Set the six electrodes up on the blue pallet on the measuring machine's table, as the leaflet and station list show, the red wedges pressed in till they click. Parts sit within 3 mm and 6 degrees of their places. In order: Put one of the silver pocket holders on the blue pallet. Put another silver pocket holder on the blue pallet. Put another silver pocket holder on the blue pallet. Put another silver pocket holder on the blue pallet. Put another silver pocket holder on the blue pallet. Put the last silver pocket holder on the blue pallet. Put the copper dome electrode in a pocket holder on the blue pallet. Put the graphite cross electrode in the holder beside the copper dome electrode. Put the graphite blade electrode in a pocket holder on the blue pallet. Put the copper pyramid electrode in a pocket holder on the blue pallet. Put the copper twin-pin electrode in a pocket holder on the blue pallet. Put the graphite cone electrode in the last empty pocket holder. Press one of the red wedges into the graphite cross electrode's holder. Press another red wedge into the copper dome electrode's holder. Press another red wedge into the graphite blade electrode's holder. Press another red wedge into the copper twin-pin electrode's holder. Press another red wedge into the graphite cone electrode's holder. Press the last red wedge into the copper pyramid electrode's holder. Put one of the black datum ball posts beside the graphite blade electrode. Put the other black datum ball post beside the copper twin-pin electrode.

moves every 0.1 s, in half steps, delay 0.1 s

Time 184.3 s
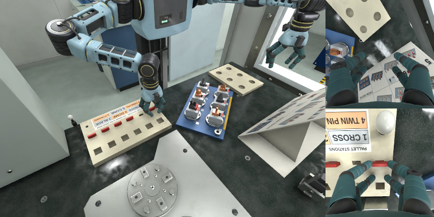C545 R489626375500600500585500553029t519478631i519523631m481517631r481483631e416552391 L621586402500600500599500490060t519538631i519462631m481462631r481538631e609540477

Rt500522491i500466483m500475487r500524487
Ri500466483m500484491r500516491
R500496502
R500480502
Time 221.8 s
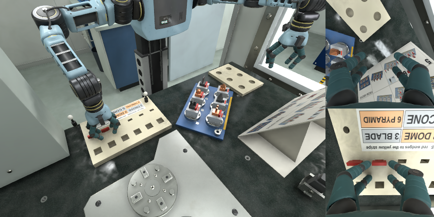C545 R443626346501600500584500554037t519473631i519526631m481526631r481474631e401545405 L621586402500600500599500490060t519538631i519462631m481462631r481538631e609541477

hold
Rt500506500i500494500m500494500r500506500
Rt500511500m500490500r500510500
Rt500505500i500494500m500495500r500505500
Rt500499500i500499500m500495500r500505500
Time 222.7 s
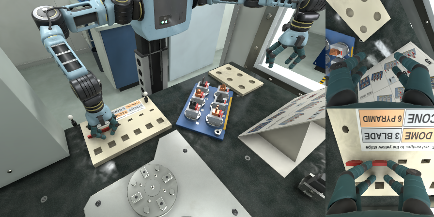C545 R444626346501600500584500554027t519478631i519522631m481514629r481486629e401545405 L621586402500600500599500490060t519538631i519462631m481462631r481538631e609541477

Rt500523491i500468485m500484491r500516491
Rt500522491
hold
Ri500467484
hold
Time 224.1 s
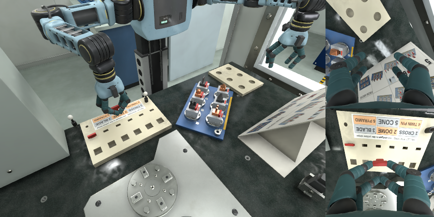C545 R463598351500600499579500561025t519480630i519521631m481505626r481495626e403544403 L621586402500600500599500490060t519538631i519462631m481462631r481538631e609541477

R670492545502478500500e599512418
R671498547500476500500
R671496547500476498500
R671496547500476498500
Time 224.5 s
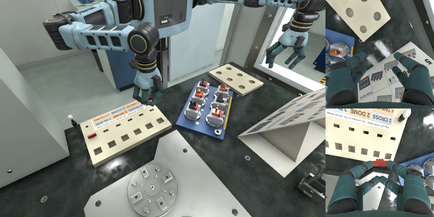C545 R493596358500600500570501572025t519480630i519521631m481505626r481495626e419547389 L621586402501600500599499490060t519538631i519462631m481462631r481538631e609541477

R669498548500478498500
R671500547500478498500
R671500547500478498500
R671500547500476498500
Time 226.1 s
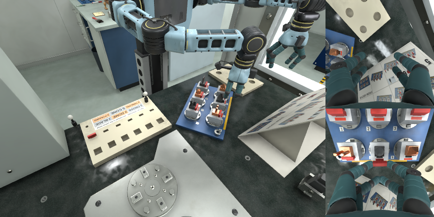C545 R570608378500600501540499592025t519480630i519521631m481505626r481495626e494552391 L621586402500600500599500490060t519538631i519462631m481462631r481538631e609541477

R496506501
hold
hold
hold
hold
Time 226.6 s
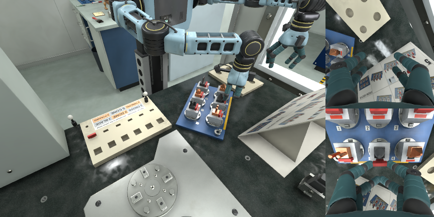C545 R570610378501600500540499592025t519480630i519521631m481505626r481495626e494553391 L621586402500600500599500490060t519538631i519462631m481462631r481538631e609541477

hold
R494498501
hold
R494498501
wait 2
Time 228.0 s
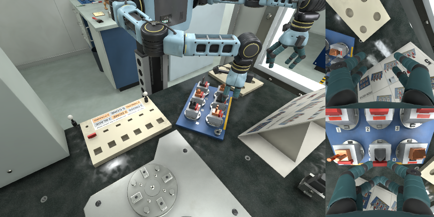C545 R569612378500600499541500591025t519480630i519521631m481505626r481495626e493554391 L621586402500600500599500490060t519538631i519462631m481462631r481538631e609541477

hold
hold
R498508500
R498518500
R496526501
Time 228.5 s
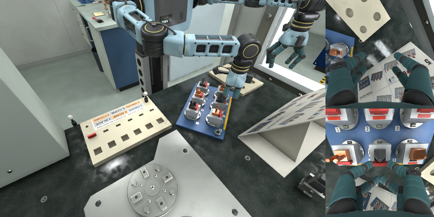C545 R570613378500600500541500591025t518480630i519521631m481505626r481495626e493554391 L621586402500600500599500490060t519538631i519462631m481462631r481538631e609541477

R496524501
R496516501
hold
hold
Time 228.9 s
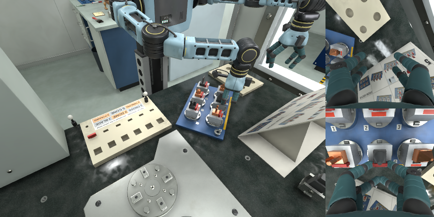C545 R570616378500600500541500591025t518480630i519521631m481505626r481495626e494556391 L621586402500600500599500490060t519538631i519462631m481462631r481538631e609541477

hold
R496502501
R496496501
R496492503
R494490503
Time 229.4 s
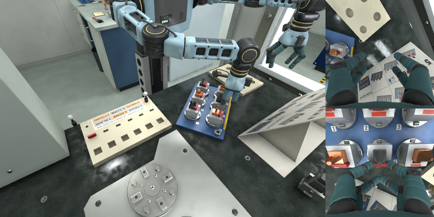C545 R570616378500600500541500591025t518480630i519521631m481505626r481495626e494556391 L621586402500600500599500490060t519538631i519462631m481462631r481538631e609541477

hold
hold
hold
R498496500
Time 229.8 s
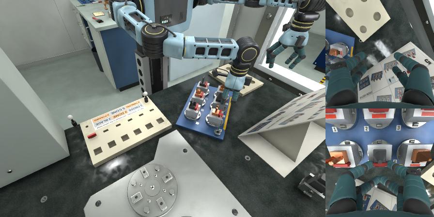C545 R569615378500600500541500591025t518480630i519522631m481505626r481495626e493556391 L621586402500600500599500490060t519538631i519462631m481462631r481538631e609541477

hold
hold
hold
R496500503
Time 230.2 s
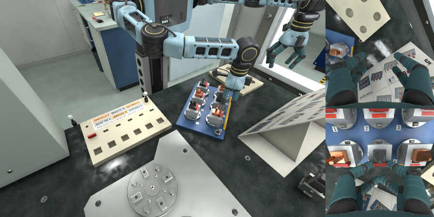C545 R569615378500600500541500591025t519480630i519522631m481505626r481495626e493556391 L621586402500600500599500490060t519538631i519462631m481462631r481538631e609541477

R496504503t500516495i500474489m500488494r500512494
R496504501t500505498i500491497m500496498r500504498
R498502500t500499500i500501500m500501500r500499500
Rt500497500i500503500m500503500r500497500
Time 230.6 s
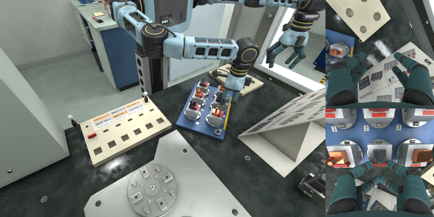C545 R569616378500600500541500591027t518479630i519522631m481506626r481494626e493556391 L621586402500600500599500490060t519538631i519462631m481462631r481538631e609541477

Rt500495500i500505500m500505500r500495500
Rt500494500i500505500m500513503r500487503
Rt500496500i500503500m500515504r500485504
Rt500500501i500500501m500513504r500487504
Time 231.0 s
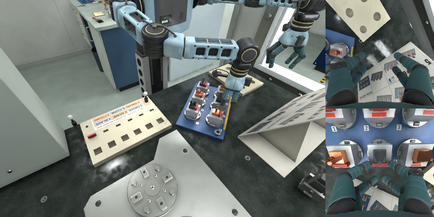C545 R570616378500600500541500591038t518473631i519527631m481514628r481486628e493556391 L621586402500600500599500490060t519538631i519462631m481462631r481538631e609541477

Ri500499500m500509502r500491502
Rm500505501r500495501
Rm500503501r500497501
hold
hold
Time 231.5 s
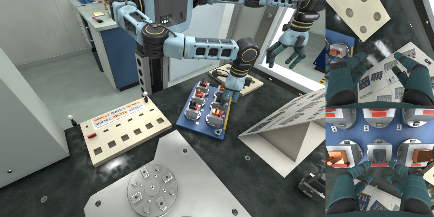C545 R570616378500600500541500591036t518474631i519526631m481526631r481474631e493556391 L621586402500600500599500490060t519538631i519462631m481462631r481538631e609541477

R496482503m500501500
R496462501
R490432500
R479412496500502500500
R443412486500506500500
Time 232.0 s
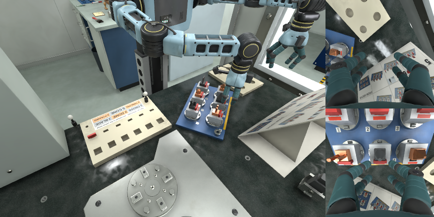C545 R569610378500600499541500591036t518474631i519526631m481526631r481474631e493553390 L621586402500600500599500490060t519538631i519462631m481462631r481538631e609541477

R402426474500512502500
R364454463500516502500
R340478455502520502500
R329494453502520502500e342500469
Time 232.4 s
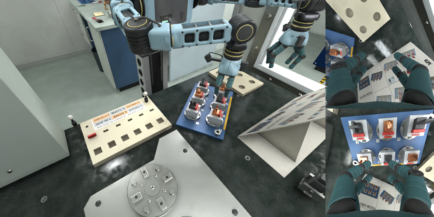C545 R556597374501600499546501589036t518474631i519526631m481526631r481474631e479549383 L621586402500600500599500490060t519538631i519462631m481462631r481538631e609541477

R327500453502520502500e341496485
R329506453502520502500
R329510453502522502500
R329518453503522504500
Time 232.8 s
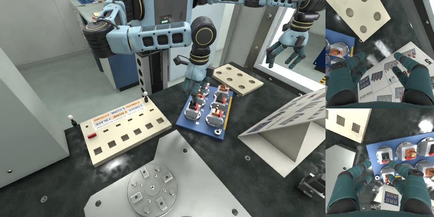C545 R526596366501600499557500582036t518474631i519526631m481526631r481474631e450548379 L621586402500600500599500490060t519538631i519462631m481462631r481538631e609541477

R327528453501522504500
R329538453500520502500
R330548455500520502500
R330554455500520502500
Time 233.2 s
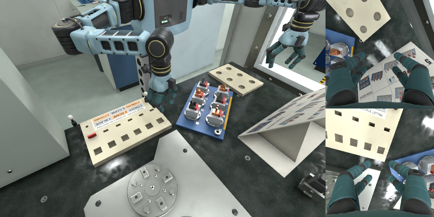C545 R492602356501600499568500573036t518474631i519526631m481526631r481474631e419548389 L621586402500600500599500490060t519538631i519462631m481462631r481538631e609541477

R330558455500520502500
R332556454500522502500
R332550454500522502500
R334542454500520502500
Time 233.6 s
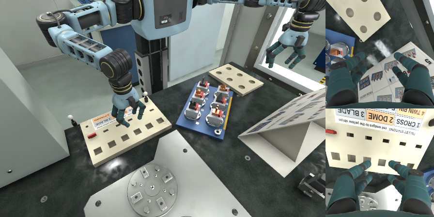C545 R466611348501600500576499566036t518474631i519526631m481526631r481474631e408547398 L621586402500600500599500490060t519538631i519462631m481462631r481538631e609541477

R340534457498520502500
R370522466498516502500
R407514478498512502500
R449506489
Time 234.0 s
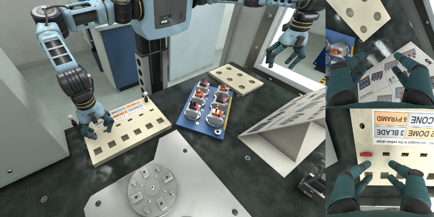C545 R438618340501600500583499556036t518474631i519526631m481526631r481474631e401544405 L621586402500600500599500490060t519538631i519462631m481462631r481538631e609541477

R479502496
hold
hold
hold
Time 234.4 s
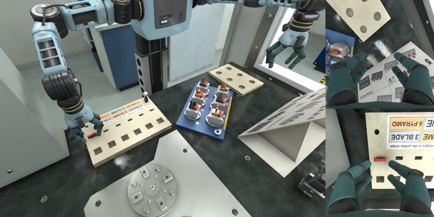C545 R431619338500600500584500554036t518474631i519526631m481526631r481474631e400544406 L621586402500600500599500490060t519538631i519462631m481462631r481538631e609541477

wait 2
R503496504
R505496503
hold
R503498504
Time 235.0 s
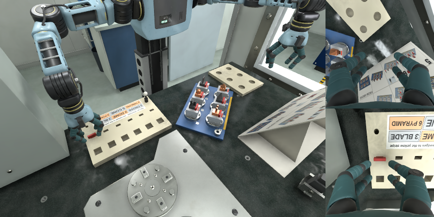C545 R432619338500600500584500554036t518474631i519526631m481526631r481474631e400544406 L621586402500600500599500490060t519538631i519462631m481462631r481538631e609541477

hold
hold
R501512504
R501526504
R501536504
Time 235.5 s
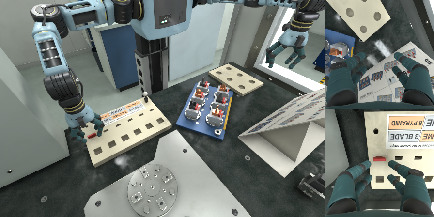C545 R432620338500600500584500554036t518474631i519526631m481526631r481474631e401544406 L621586402500600500599500490060t519538631i519462631m481462631r481538631e609541477

R500536502
R500524502
hold
hold
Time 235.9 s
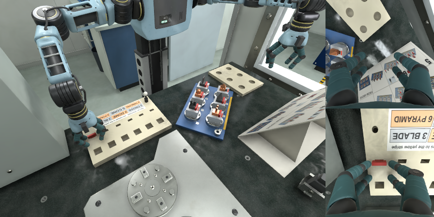C545 R432626338500600500584500554036t518474631i519526631m481526631r481474631e402545404 L621586402500600500599500490060t519538631i519462631m481462631r481538631e609541477

Rt500506500i500494500m500494500r500505500
Ri500490500m500490500
Rt500506500i500495500m500495500r500505500
Rt500501499i500501500m500495500r500505500
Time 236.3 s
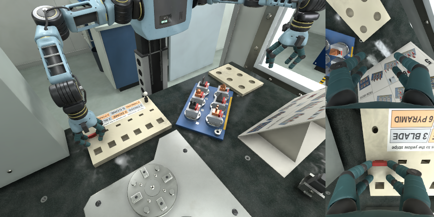C545 R432626338500600500584500554029t518477632i519522632m481521631r481478631e402545404 L621586402500600500599500490060t519538631i519462631m481462631r481538631e609541477

Ri500501499m500496500r500505500
Rt500506498i500492498m500494498r500505498
Rt500514496i500479493m500484494r500516494
Rt500521492i500468486m500475487r500525487
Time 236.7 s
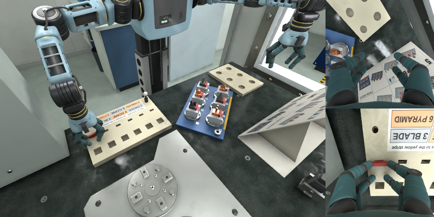C545 R432626338500600500584500554028t518478631i519523631m481515630r481483630e402545404 L621586402500600500599500490060t519538631i519462631m481462631r481538631e609541477

Rt500523490i500466483m500475486r500525486
Rm500483490r500517490
R501496504r500516491
R501486504t500522491
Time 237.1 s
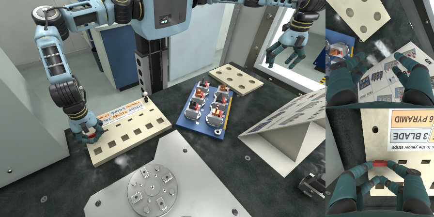C545 R432626338500600500584500554025t518480630i519522631m481505626r481494626e402545404 L621586402500600500599500490060t519538631i519462631m481462631r481538631e609541477

R501472504
R501448504
R505426503
R518408509500498500500
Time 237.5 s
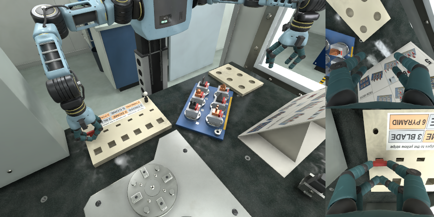C545 R432620339500600500584500554025t518480630i519522631m481505626r481494626e401544406 L621586402500600500599500490060t519538631i519462631m481462631r481538631e609541477

R542398519500494500500
R583394536500490500500
R622394550500486500500
R649406561502482500500
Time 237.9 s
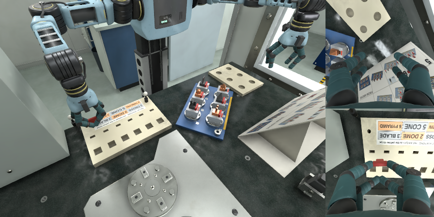C545 R441603342500600499582501557025t518480630i519522631m481505626r481494626e399542407 L621586402500600500599500490060t519538631i519462631m481462631r481538631e609541477

R660424567502482500500
R662450569502482500500e560514435 Le495500497
R664472569502482500500e573512428 Le495500497
R664486569502480500500
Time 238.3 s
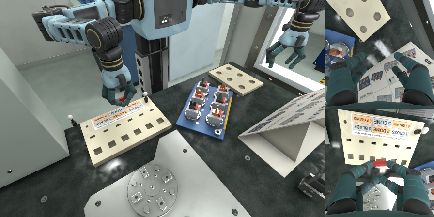C545 R469591353500600499576501565025t518480630i519522631m481505626r481494626e406544400 L621586402500600500599500490060t519538631i519462631m481462631r481538631e609541477

R664494569500480500500
R667498570500480498500
R667500570500480498500
R667500570502480498500e643510447
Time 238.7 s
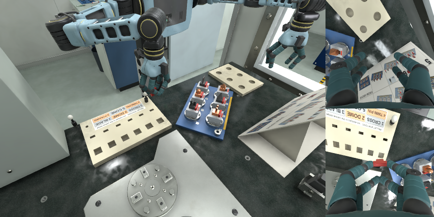C545 R498590365499600499567501574025t518480630i519522631m481505626r481494626e422546387 L621586402500600500599499490060t519538631i519462631m481462631r481538631e609541477

R665500571502482498500e651506459
R665498571500482498500e658502474
R665498571500482498500e661502490
R665498571500480498500e661494506
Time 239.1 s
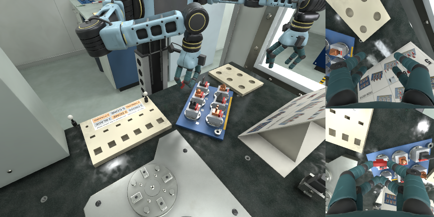C545 R527590376499600500559501581025t518480630i519522631m481505626r481494626e448548379 L621586402500600500599500490060t519538631i519462631m481462631r481538631e609541477

R665500571499480496500 Le497496494
R665500571499482496500
R663500571499482496500
R650510567499482496500
